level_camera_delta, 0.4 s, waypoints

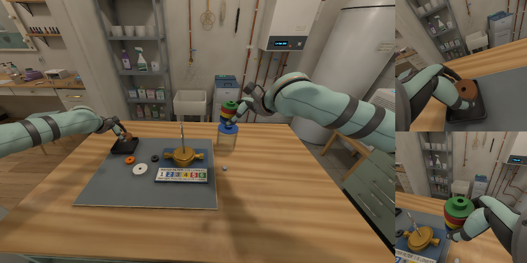R 101 251 420, -63 77 12, 20 0 98, 48, tips 13 8 105, 19 69 105, 3 69 105. L -323 405 522, 36 92 13, 34 0 -94, 32, tips 13 -9 105, 13 -70 105, 5 -38 53. Base. Head 1 28. Camera 488, 0 59 81, 100 0 0

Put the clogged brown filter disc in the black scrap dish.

R500500500500500500485t502523497i499486498m500491498 L483523505501498500485t501479497i501519497m500500500 B500500500
